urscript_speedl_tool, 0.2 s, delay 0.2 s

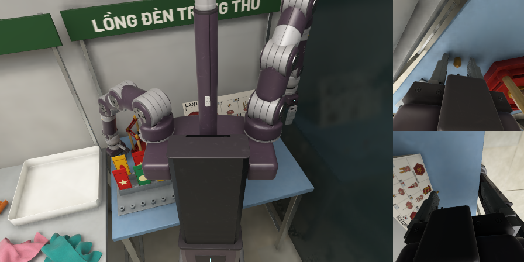R 332 761 886, 0 100 0, 34 0 -94, 94. L -479 1144 979, 0 100 -1, 67 0 74, 44. Base. Camera 1140, -3 69 72, 100 5 0

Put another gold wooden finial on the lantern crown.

speedl(in_tool([0.000, 0.000, 0.000, 0.00, 0.00, 0.00]), a=5) # right
rq_move(0) # right
speedl(in_tool([-0.001, 0.000, 0.000, 0.00, 0.00, 0.00]), a=5) # left
rq_move(242) # left
set_base([0.000, 0.000, 0.00])
